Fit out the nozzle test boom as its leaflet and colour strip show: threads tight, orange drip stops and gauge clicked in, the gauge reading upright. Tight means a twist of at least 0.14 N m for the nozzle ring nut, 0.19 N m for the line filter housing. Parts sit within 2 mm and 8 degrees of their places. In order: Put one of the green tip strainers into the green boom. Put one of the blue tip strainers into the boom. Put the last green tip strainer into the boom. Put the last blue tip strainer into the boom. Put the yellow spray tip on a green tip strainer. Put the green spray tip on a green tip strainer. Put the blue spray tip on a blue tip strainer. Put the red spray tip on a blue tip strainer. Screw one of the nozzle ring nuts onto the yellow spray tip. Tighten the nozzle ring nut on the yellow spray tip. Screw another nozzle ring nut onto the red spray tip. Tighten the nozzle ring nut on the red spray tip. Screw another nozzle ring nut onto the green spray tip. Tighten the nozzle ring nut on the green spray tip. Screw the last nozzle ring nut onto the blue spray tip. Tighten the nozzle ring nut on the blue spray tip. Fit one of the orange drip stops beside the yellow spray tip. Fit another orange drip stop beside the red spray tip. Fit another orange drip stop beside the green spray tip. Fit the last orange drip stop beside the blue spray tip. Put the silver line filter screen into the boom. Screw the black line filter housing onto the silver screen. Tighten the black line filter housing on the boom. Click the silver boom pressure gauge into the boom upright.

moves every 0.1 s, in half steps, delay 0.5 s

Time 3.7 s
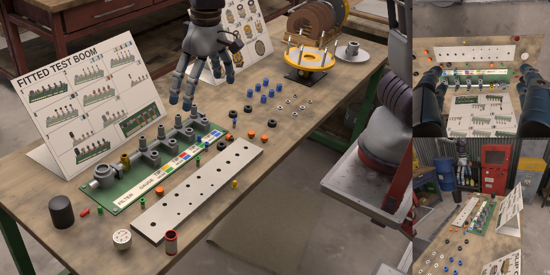C537 R501611438499600500437500422126t518426647i518574647m482574647r482426647e592529455

hold
B500504500
B500513500
B500526500
B500538500
B500548500
B500556500
B500562500
B501564500
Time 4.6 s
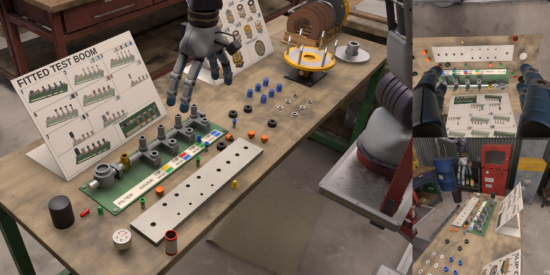C537 R496611432499600500437500422126t518426647i518574647m482574647r482426647e589529450

B501563500
B500559499
B500553499
B500545500
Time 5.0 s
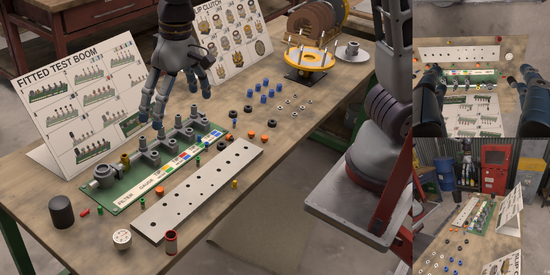C537 R483611416499600500437500422126t518426647i518574647m482574647r482426647e574529432

B500535500
B500522500
B500509500
hold
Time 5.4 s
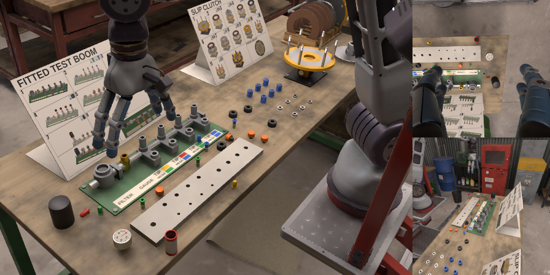C537 R466611396499600500437500422126t518426647i518574647m482574647r482426647e558529413

hold
hold
hold
hold
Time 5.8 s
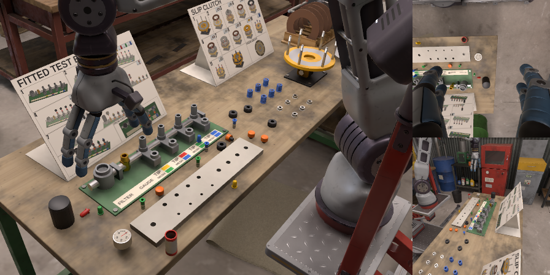C537 R460611388499600500437500422126t518426647i518574647m482574647r482426647e551529404

hold
R500502500e497494499
Re497486497
Re496480495
Re494478494
Re493474492
Re493472492
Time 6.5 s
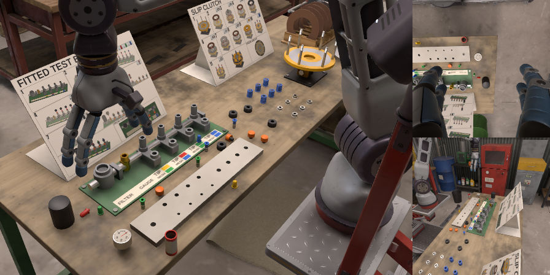C537 R460611388499600500437500422126t518426647i518574647m482574647r482426647e551529404

Re493470490
Re492470488
Re492470488
Re492472488
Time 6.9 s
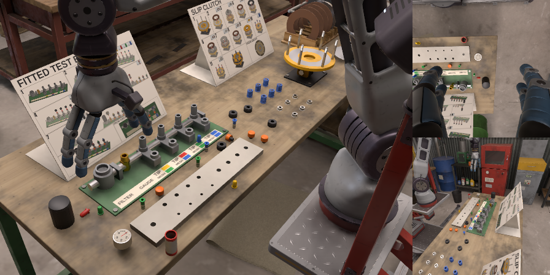C537 R460612388499600500437500422126t518426647i518574647m482574647r482426647e550524403

Re492472488
Re492474488
R500500500e493478490
Re495482491
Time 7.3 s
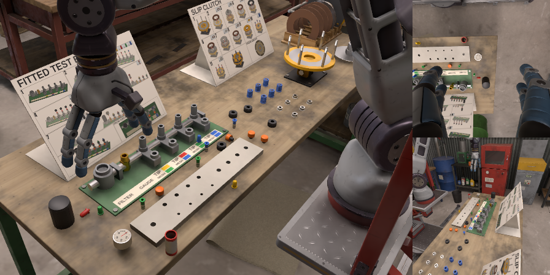C537 R460611388499600500437500422126t518426647i518574647m482574647r482426647e548518400

R500498500e498486492
Re498488494
hold
R502500499
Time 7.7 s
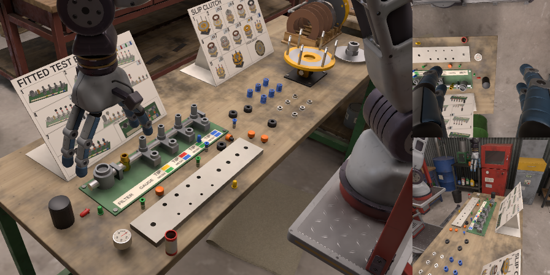C537 R460612388499600500437500422126t518426647i518574647m482574647r482426647e546512398

hold
hold
hold
R501498504t500501500
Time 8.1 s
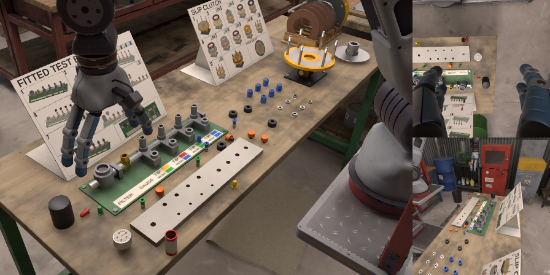C537 R460611388499600500437500422126t518426647i518574647m482574647r482426647e545510397

R500500506t500504500i500496500m500496500r500504500
R500512513t500507500i500493500m500493500r500507500
R502528518t500510500i500490500m500490500r500510500
R501534523t500510500i500490500m500490500r500510500
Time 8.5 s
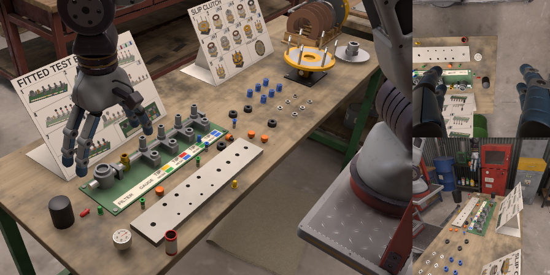C537 R460611388499600500437500422126t518426647i518574647m482574647r482426647e546510397

R501536523t500508500i500489500m500489500r500511500
R501536525t500506500i500489500m500489500r500511500
R501536525t500505500i500489500m500489500r500511500
R501538523t500506500i500489500m500489500r500511500
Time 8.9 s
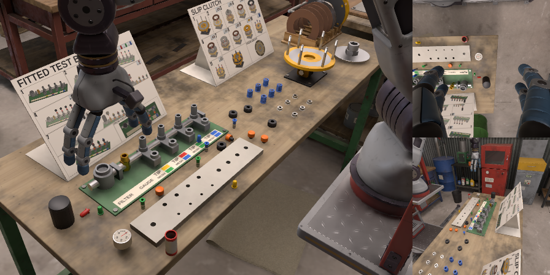C537 R460613390499600500437500422120t518432647i518568647m482568647r482432647e545510398

R503538522t500507500i500489500m500489500r500511500
R501536525t500508500i500489500m500489500r500511500
R501536525t500508500i500489500m500489500r500511500
R501538523t500508500i500489500m500489500r500511500
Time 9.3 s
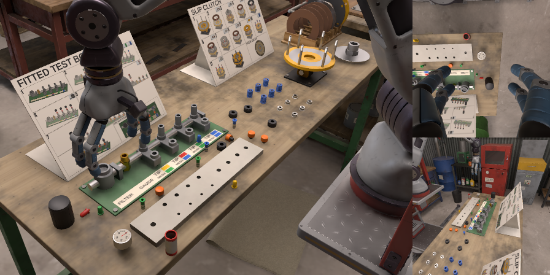C537 R460622396499600500437500422094t518443647i518553647m482553647r482447647e542512400

R501536523t500509500i500488500m500488500r500512500
R501536525t500508500i500488500m500488500r500512500
R501536525t500509500i500488500m500488500r500512500
R503538524t500510500i500494500m500494500r500506500
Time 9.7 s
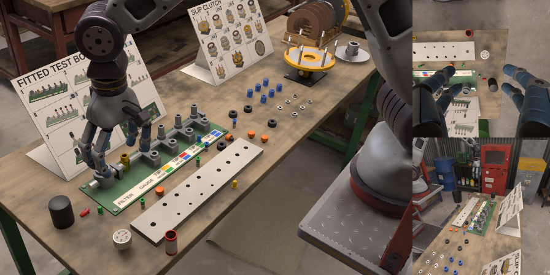C537 R460630401499600500437500422072t518453647i518540647m482540647r482460647e539515402

R501538523t500511500i500494500m500494500r500506500
R501536523t500511500
R501536523t500502499i500497499m500497499r500503499
R501538523t500509497i500485495m500485495r500515495
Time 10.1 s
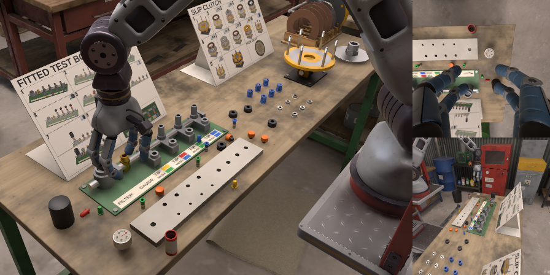C537 R460637406499600500437500422051t518462647i518528647m482528647r482472647e535517404

R501538523t500503500i500499500m500499500r500501500
R503538522t500504501i500503501m500503501r500497501
R501538523500502500500i500507502m500507502r500493502
R501538523t500501500
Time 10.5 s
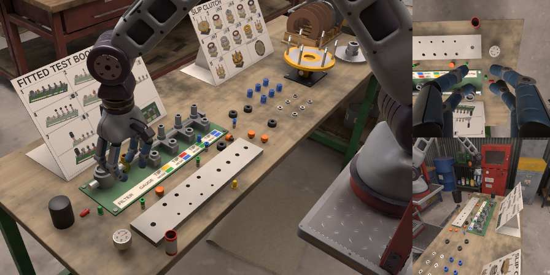C537 R461646411500600500437500422030t518475647i518521647m482521647r482479647e531521407

R501538523500500500500
R502536520
R500538521
R502538520
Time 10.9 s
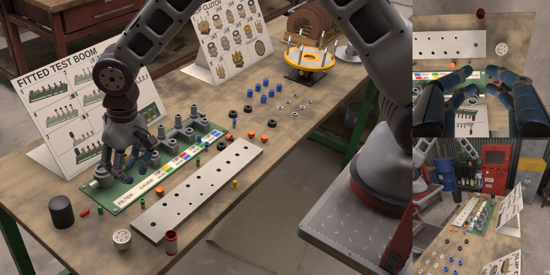C537 R461655416500600500437500422025t518479647i518519646m482519646r482481646e527525410

R502540520
R502538520
R500538521
R500536519500500500500
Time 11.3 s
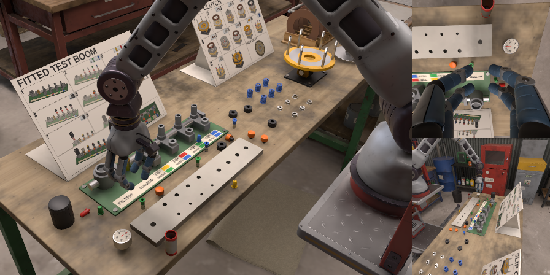C537 R461662420500600500437500422025t518480646i518520647m482520647r482480647e523529413

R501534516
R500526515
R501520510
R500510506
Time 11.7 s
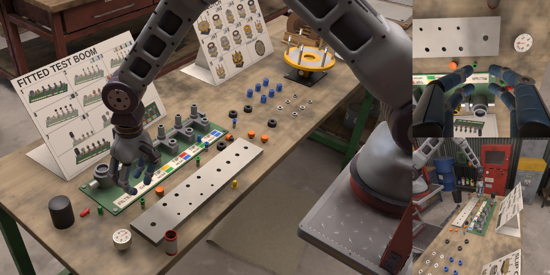C537 R461670425500600500437500422025t518480646i518520647m482520647r482480647e519535416

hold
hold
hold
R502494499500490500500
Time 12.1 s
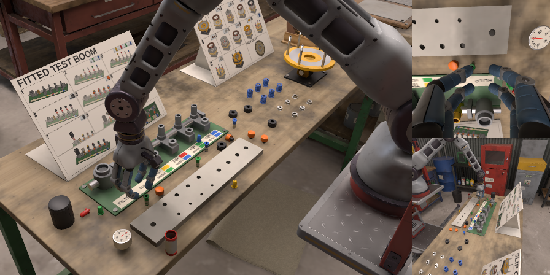C537 R461677428500600500437500422025t518480646i518520647m482520647r482480647e516539418

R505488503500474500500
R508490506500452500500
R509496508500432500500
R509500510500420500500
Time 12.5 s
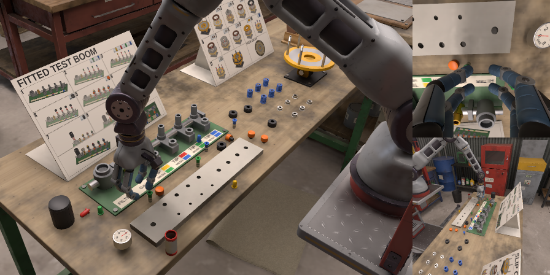C537 R461678429500600500437500422025t518480646i518520647m482520647r482480647e516539418

R509504510500422500500
R509508508500440500500
R506510505500458500500
R503508503500478500500
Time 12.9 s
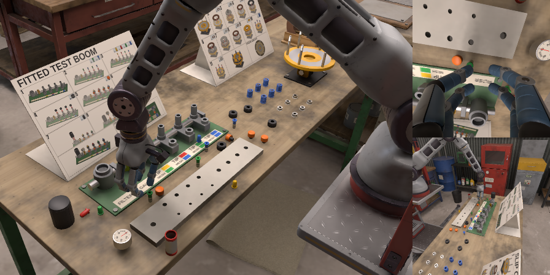C537 R463676430500600500474500404025t518480646i518520647m482520647r482480647e517537419

hold
R500500500
hold
R498502501
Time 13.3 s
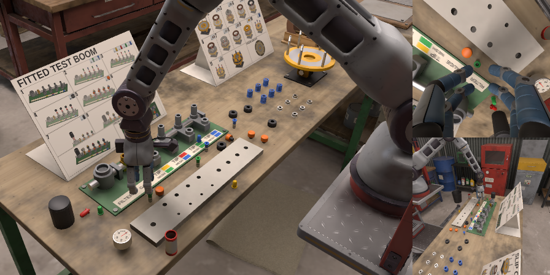C537 R464677431500600500512500401025t518480646i518520647m482520647r482480647e517537420

R495520506
R494538508
R495546506
R496540501t500501500i500498500m500498500r500502500
R500528500t500505500i500495500m500495500r500505500
R500516500t500508500
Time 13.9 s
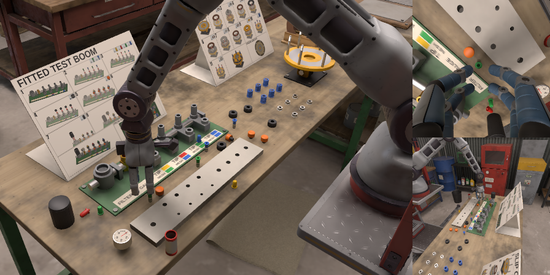C537 R464678432500600500515500401025t518480646i518520647m482520647r482480647e516539421

Rt500505500i500495500m500495500r500505500
R500502500t500505500i500495500m500495500r500505500
Rt500503500i500495500m500495500r500505500
Rt500503499i500496498m500496498r500504498
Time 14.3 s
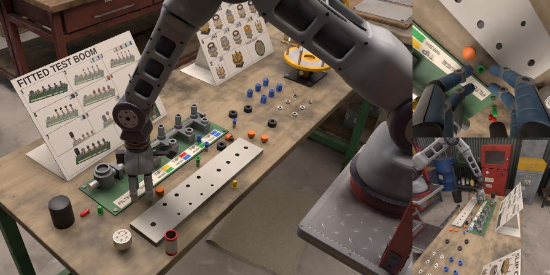C537 R463688433500600500515500401022t518481646i518519647m482519647r482481647e512545422

Rt500507497i500491496m500491496r500509496
Rt500510496i500487494m500488494r500512494
R501498502m500490496r500510496
R499482509500504500500t500508497
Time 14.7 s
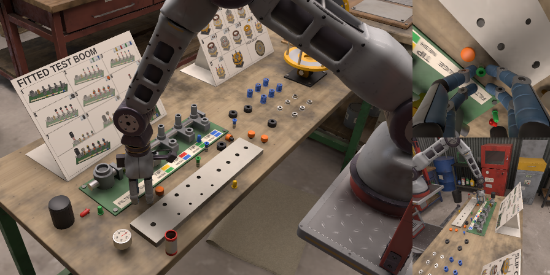C537 R463689433500600500515500401010t518488647i518514647m482514647r482486647e512546422

R496466520500510500500
R490454543500524500500
R487448567499536498500
R484448584499544498500
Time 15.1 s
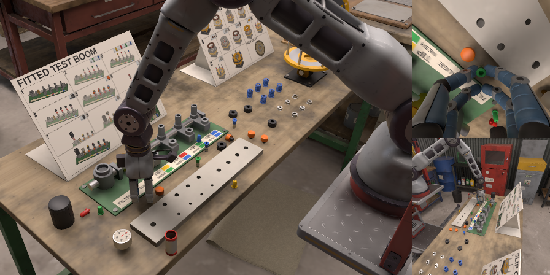C537 R463689433500600500515500401006t518490646i518512646m482506644r482494644e512546422

R482452591500548500500
R481452594500550500500
R483452593500550500500
R484458589500548500500
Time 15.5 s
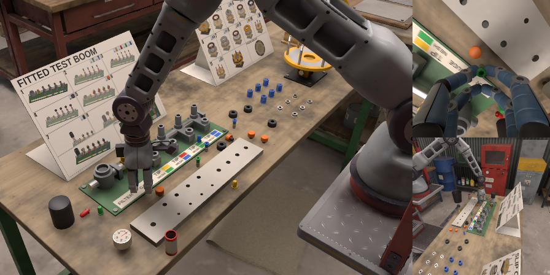C537 R462681440500600500502500400006t518490646i518512646m482506644r482494644e516541426

R484466583502544499500
R485480567502536499500
R490494549500526500500
R496500526500514500500
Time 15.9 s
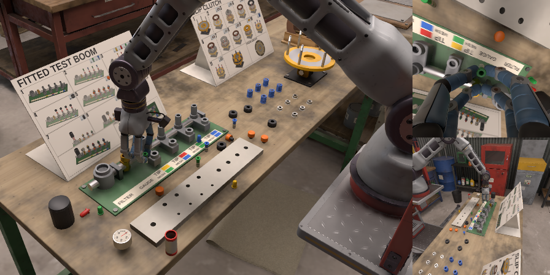C537 R458669462500600500462500407006t518490646i518511646m482506644r482494644e520540436

hold
R500500500
hold
R500500500
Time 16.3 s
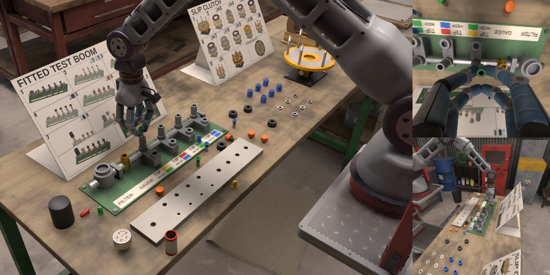C537 R456664475500600500440500420006t518490646i518511646m482506644r482494644e521543443

hold
R500504500
R503512501
R503516503
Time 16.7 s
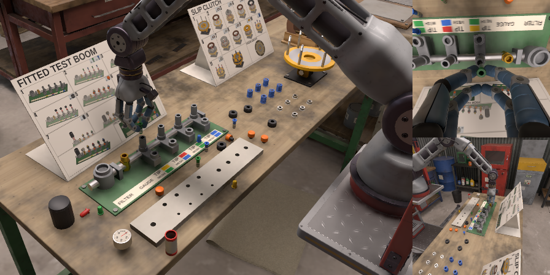C537 R455664478500600500437500422006t518490646i518511646m482506644r482494644e521544444

R503514501
R500514500
R500514500
R500514500
R500512500
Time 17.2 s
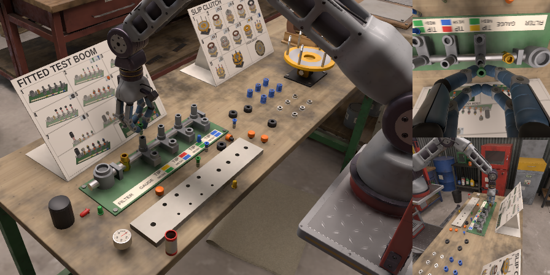C537 R456666478500600500437500422006t518490646i518511646m482506644r482494644e521544444

R500510500
R500508500
hold
hold
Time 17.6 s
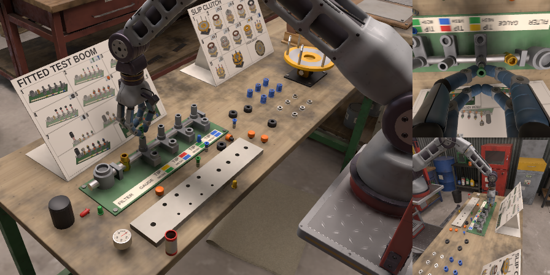C537 R456669478500600500437500422006t518490646i518511646m482506644r482494644e520546445

hold
Rt500504498i500494498m500497499r500503499
Rt500499500i500499500m500499500r500501500
Ri500501500m500501500r500499500
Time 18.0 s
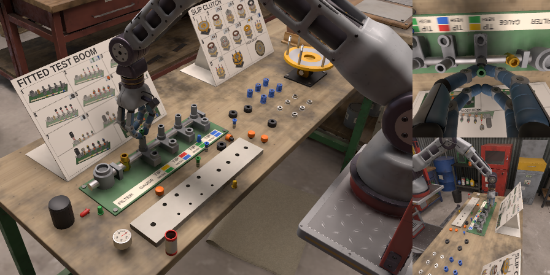C537 R456671478500600500437500422006t518490646i518511646m482506644r482494644e520547445

hold
Rt500499500i500501500m500501500r500499500
Ri500501500m500501500r500499500
Rt500496500i500504500m500504500r500496500
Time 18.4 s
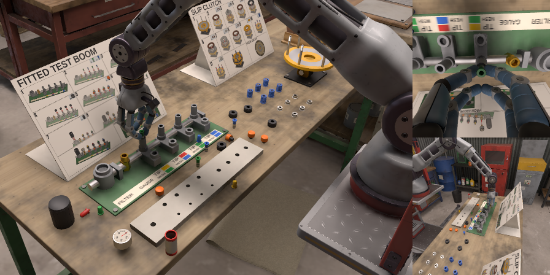C537 R456671478500600500437500422007t518489646i518512646m482507644r482493644e520547445

hold
Rt500497500m500505501r500495501
Rt500498500i500501500m500505502r500495502
R506492500500504500500t500497500i500502500m500507502r500493502
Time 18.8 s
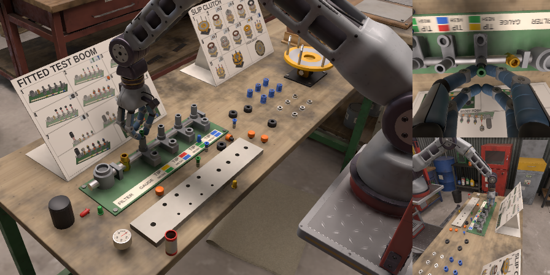C537 R456671478500600500437500422011t518487646i518514646m482508644r482492644e520547445

R515476502500510500500t500496500i500503500m500507501r500493501
R537468505500526500500
R569476508500548500500
R593490509500566500500
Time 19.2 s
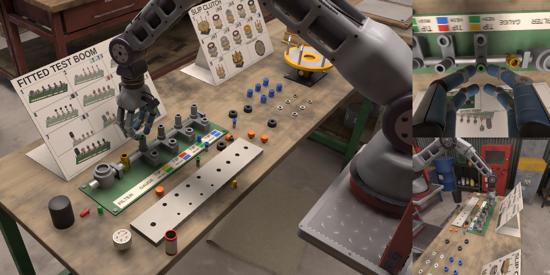C537 R456671478500600500437500422017t518484646i518517646m482513645r482487645e520547445

R604506510500572500500
R604524510499572498500
R602536510499572498500
R595546508499568498500
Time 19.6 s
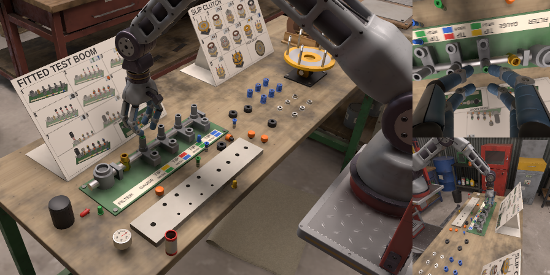C537 R464666479500600500423500437024t518480646i518520646m482519646r482481646e525539445

R588546508501560497500
R573542506501550497500
R556534505500540500500
R535522504500526500500
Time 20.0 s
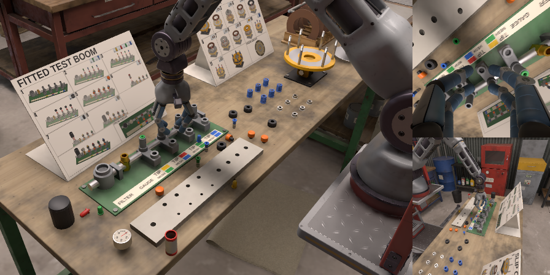C537 R486670481500600500401500486024t518480646i518520646m482520646r482480646e534533449

R515510502
hold
hold
hold
